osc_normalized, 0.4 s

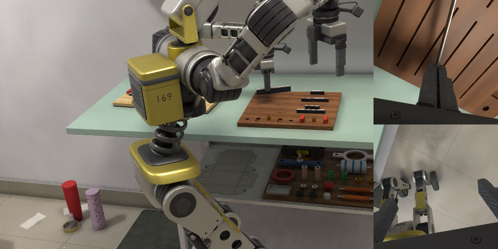R 330 -280 326, 0 0 -100, 0 -100 0, 110. L 428 250 76, 0 0 -100, -37 -93 0, 1. Base. Camera -445 -1434 811, 28 87 -41, 93 -35 -12

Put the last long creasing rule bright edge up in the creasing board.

[0.000, 0.000, 0.000, 0.000, 0.000, 0.000, -1.00, -0.481, 0.552, -0.001, 0.001, -0.002, 0.366, 1.00, 0.000, 0.000, 0.000]
